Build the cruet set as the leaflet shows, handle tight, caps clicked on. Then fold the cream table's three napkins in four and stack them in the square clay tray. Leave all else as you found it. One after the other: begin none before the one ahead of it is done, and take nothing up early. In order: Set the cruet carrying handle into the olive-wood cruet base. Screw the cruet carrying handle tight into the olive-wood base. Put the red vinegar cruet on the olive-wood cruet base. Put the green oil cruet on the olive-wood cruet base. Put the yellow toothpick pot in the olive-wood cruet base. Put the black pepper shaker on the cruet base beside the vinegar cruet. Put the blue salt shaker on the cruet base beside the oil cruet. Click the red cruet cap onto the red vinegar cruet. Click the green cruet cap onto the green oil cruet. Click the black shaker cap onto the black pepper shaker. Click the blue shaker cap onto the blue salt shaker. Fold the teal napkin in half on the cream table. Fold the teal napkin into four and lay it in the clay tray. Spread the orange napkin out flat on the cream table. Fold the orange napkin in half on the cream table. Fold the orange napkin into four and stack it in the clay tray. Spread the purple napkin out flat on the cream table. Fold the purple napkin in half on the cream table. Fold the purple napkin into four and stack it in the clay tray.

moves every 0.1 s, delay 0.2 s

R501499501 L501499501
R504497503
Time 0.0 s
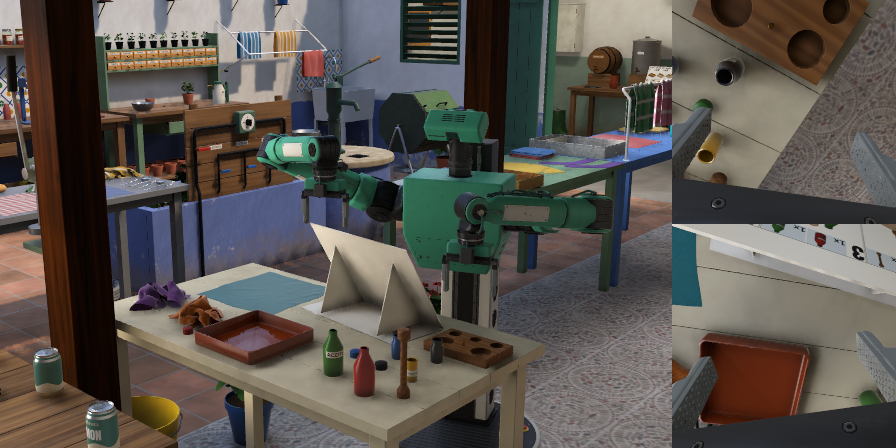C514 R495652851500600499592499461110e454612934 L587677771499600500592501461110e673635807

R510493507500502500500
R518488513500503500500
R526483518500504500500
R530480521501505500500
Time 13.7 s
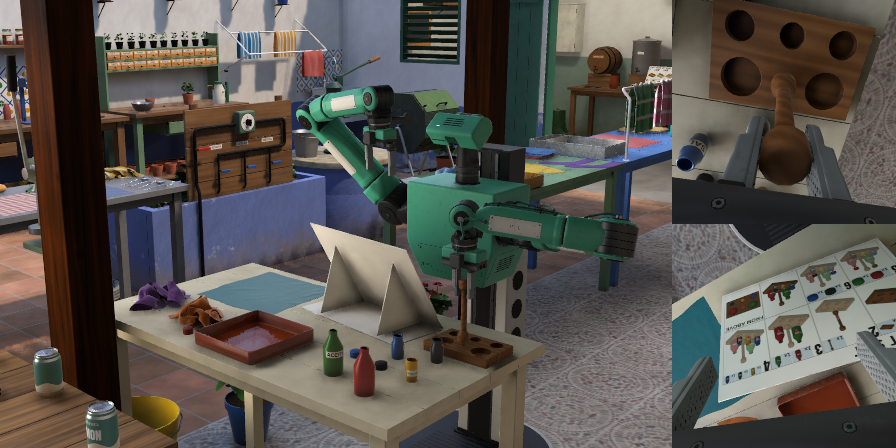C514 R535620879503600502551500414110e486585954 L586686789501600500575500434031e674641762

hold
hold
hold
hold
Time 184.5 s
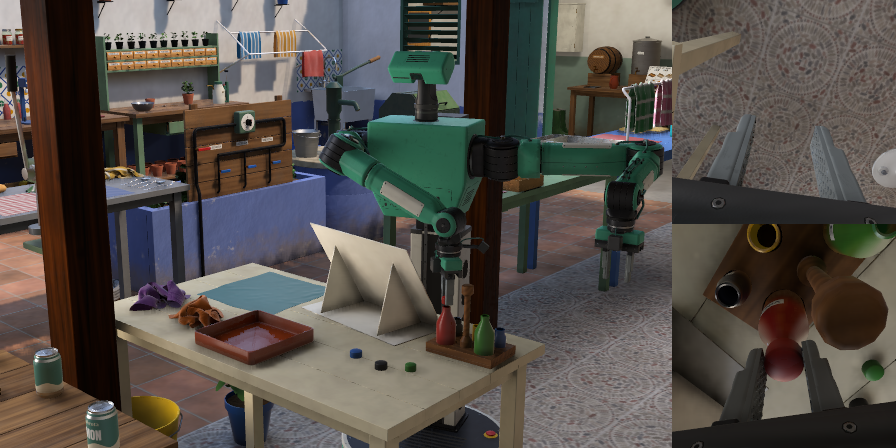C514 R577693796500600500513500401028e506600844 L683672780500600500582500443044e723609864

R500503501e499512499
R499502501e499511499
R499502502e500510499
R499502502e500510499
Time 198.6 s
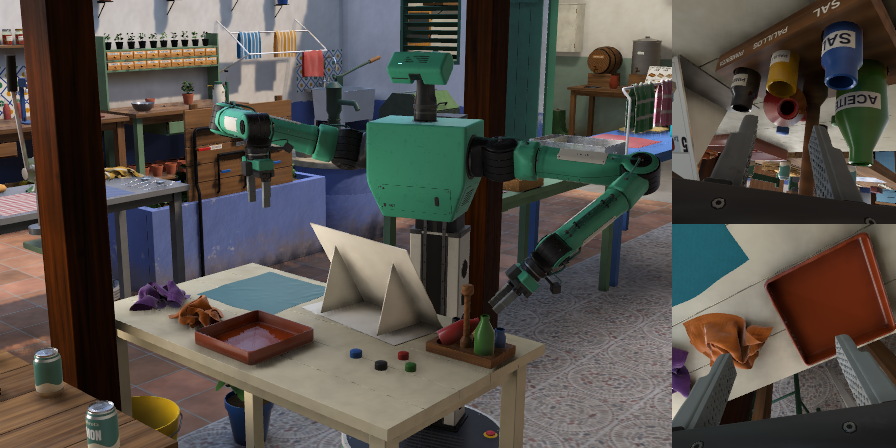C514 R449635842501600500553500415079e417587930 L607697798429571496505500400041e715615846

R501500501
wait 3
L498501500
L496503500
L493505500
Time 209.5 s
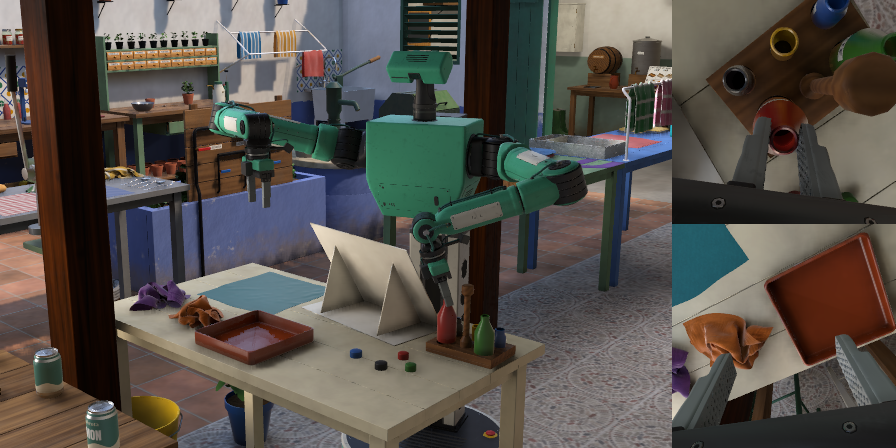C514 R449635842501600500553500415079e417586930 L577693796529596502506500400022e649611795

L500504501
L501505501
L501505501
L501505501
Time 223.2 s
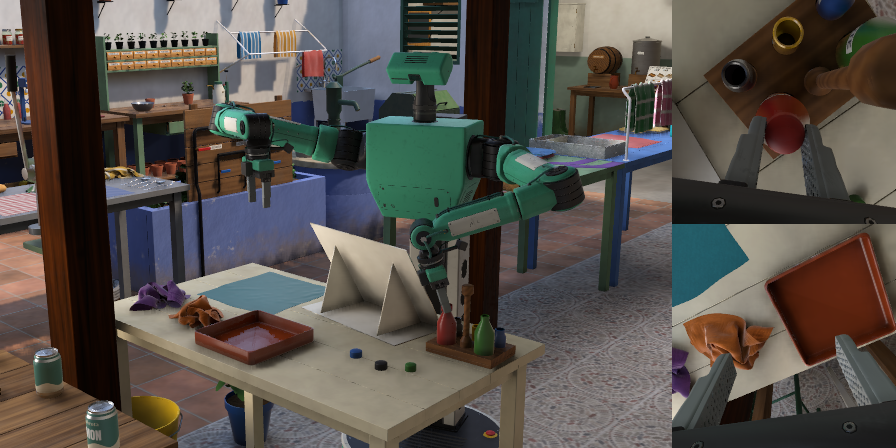C514 R449635843501600500553500415079e417587930 L576697796529596502505500400029e648615794

L501500500500500500500
hold
hold
L501500501
hold
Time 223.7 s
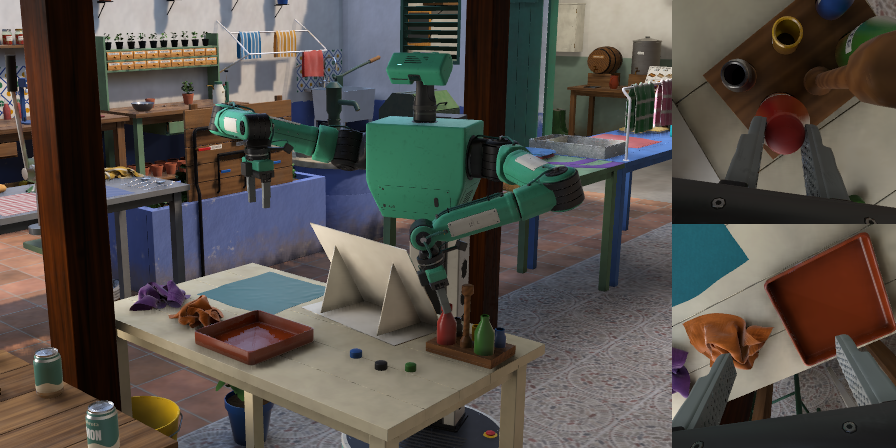C514 R449636842501600500553500415079e417587930 L576698796530595502505501400028e648615794

L501499501
hold
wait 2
L501499501500500500527
hold
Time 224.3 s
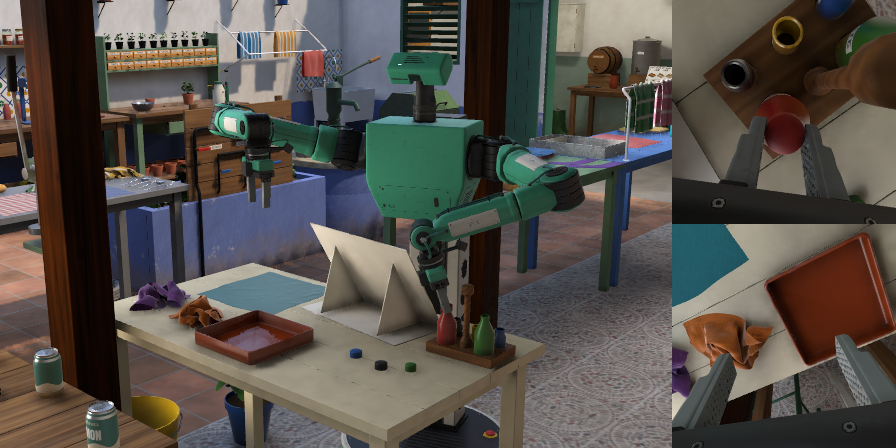C514 R449635842501600500553500415079e417587930 L576698796530596502505500400028e648615794

hold
hold
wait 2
L498495500
L495489499499499501500
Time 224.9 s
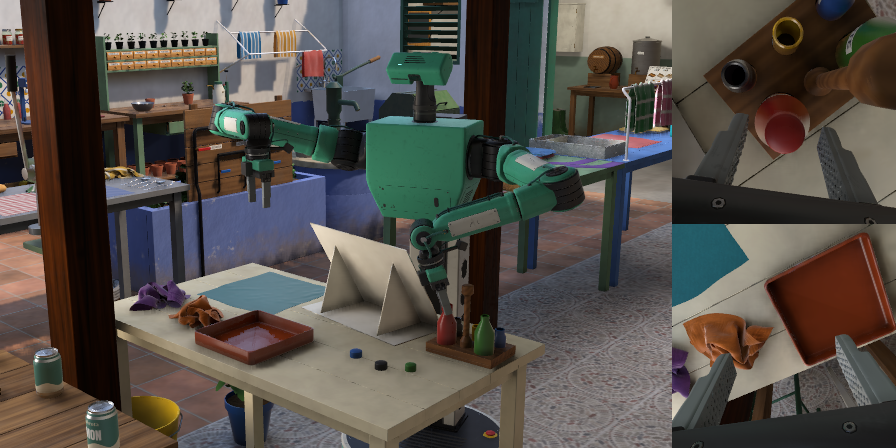C514 R449635842501600500553500415079e417587930 L576697796530596502505500400055e648615794

L490483495499498501500
L488480491500496500500
L489485489500491500500
L491492490500486500500
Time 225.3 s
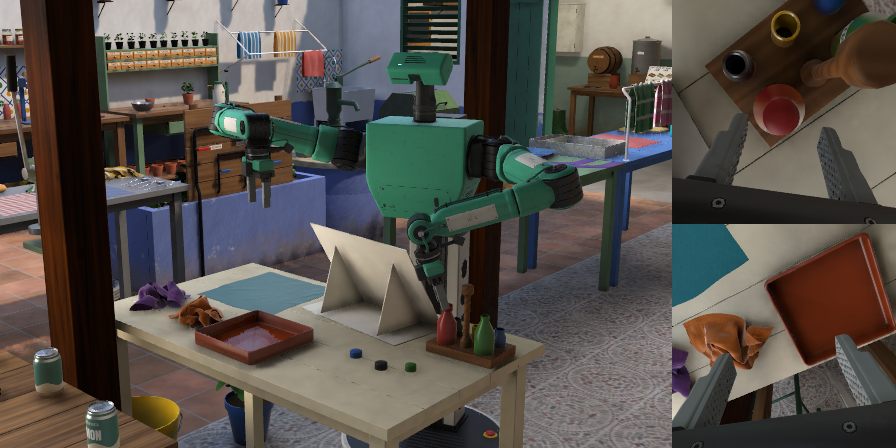C514 R449635842501600500553500415079e417587930 L573693794529596502507500400055e647614794

L492496490500483500500
L492497489500483500500
L492498488500483500500
L491499487500483500500e490499498
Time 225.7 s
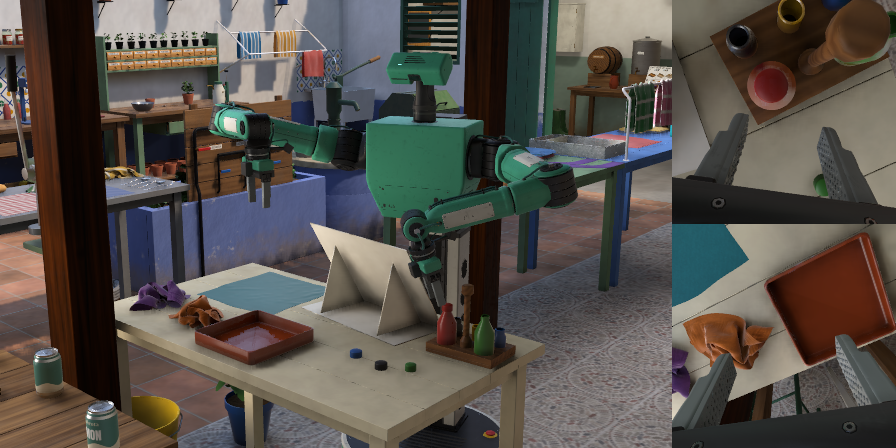C514 R449635842501600500553500415079e417587930 L569689790528596508527500404055e644613793

L491499486499483500500e490499499
L491499486499484500500
L491500487500484501500
L491502487500483501500
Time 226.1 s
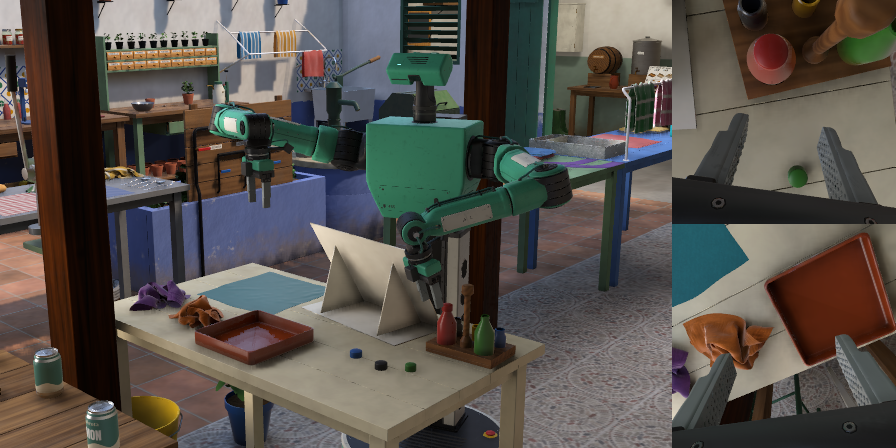C514 R449635842501600500553500415079e417587930 L565689784526596514547500412055e640613793

L492503488499483500500
L492504488499483500500
L492506488500484500500
L492507489500484500500
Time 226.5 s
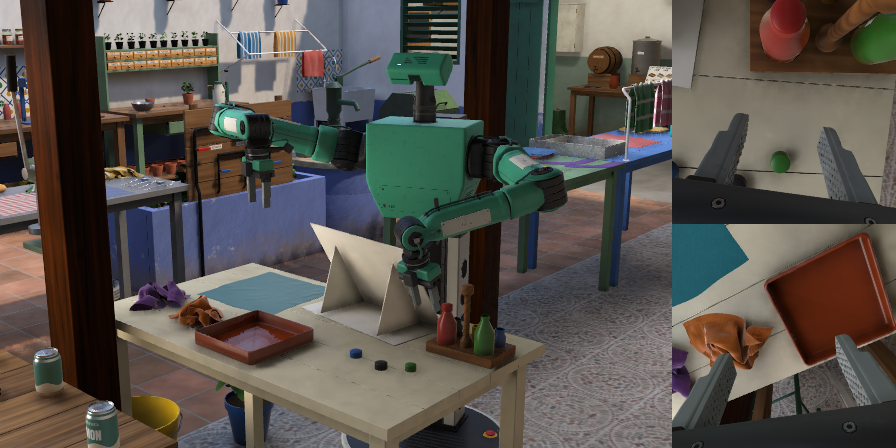C514 R449635842501600500553500415079e417587930 L561690778521596520569500428055e637615792

L492509490500484500500
L493510489499483501500e492507500
L493512490499483501500e492507500
L493513491500483500500e489509500
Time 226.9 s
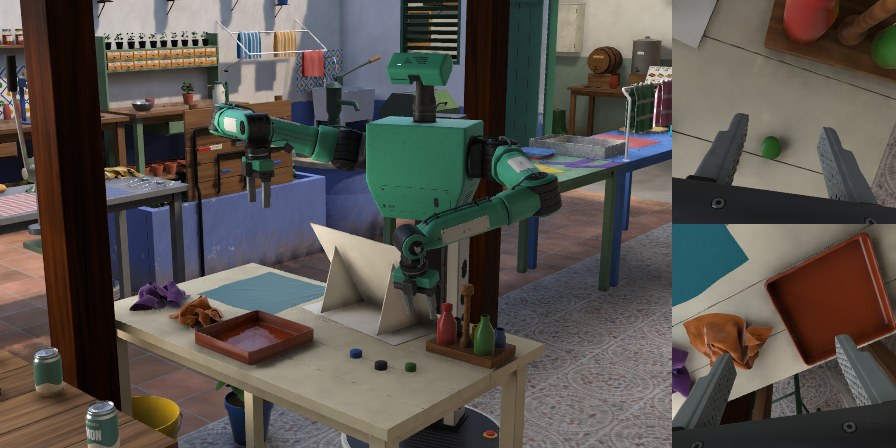C514 R449635842501600500553500415079e417587930 L557693773516596525584500446055e634618792

L493515491500484500500
L493514491499483500500
L494514492499483500500
L495513493500484500500
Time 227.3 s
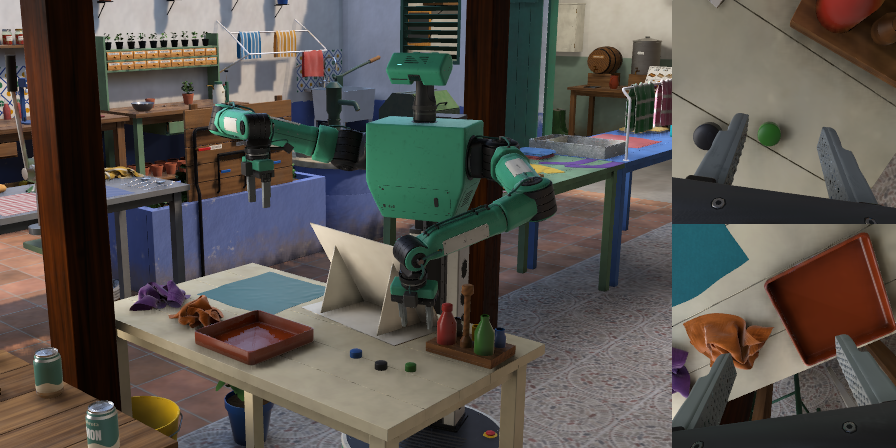C514 R449635842501600500553500415079e417587930 L554699769509596528595500468055e631622792

L495512493500484501500
L495514494500484501500
L496521494499485500500
L496528495499487500500e488515502
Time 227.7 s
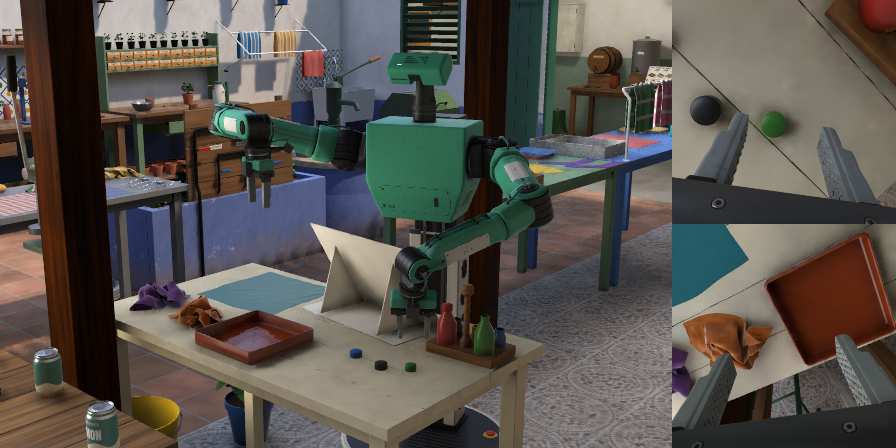C514 R449635842501600500553500415079e417587930 L551705765502596529600500492055e629626793

L498526497500490500500
L499519499500493501500
L501510501
L501502501
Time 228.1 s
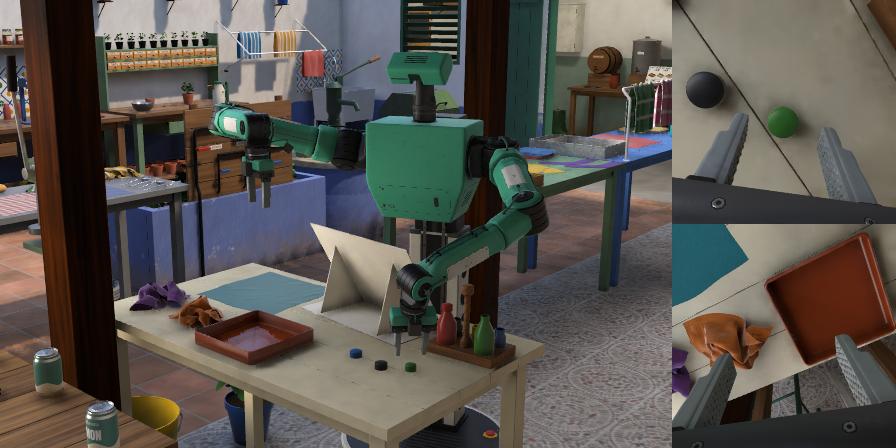C514 R449635842501600500553500415079e417587930 L550716763497596529600500509055e626631794

hold
hold
hold
L501501501
L501503501500500499495
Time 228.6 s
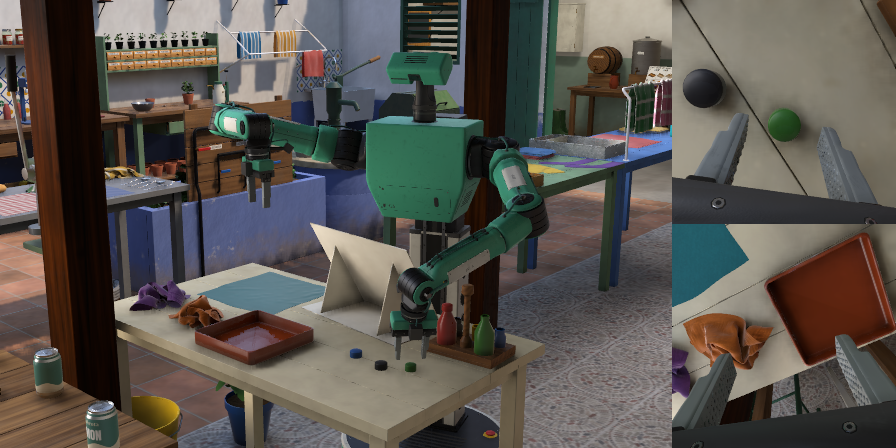C514 R449635842501600500553500415079e417587930 L549717763496596529599501511055e627633794

L501505501
L501505500
L501505500500500500496
L501505501
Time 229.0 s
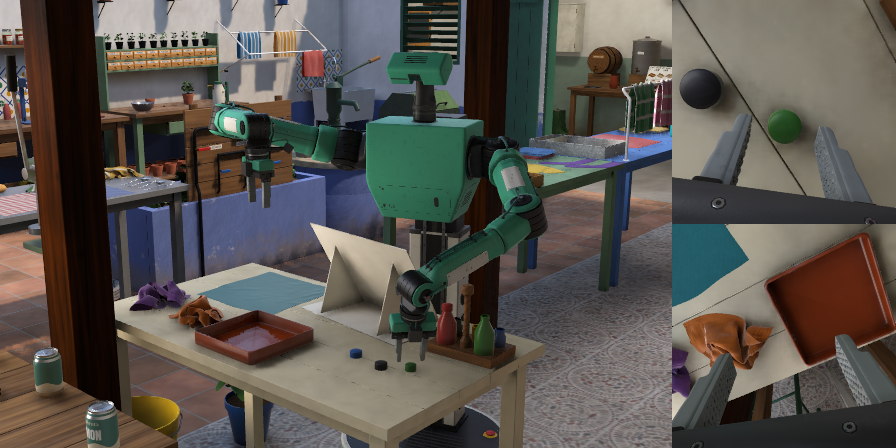C514 R449635842501600500553500415079e417587930 L549719763497596529599500511050e626634794

L501505501
L501505501
L501505500499500500497
L501505501
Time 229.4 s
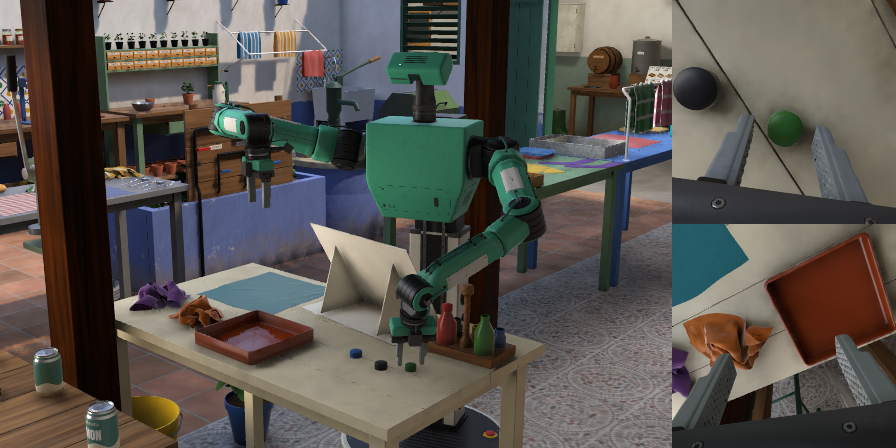C514 R449635842501600500553500415079e417587930 L549722763497596529599500511046e625635794

L501505501
L501505501
L501504501
L501503501
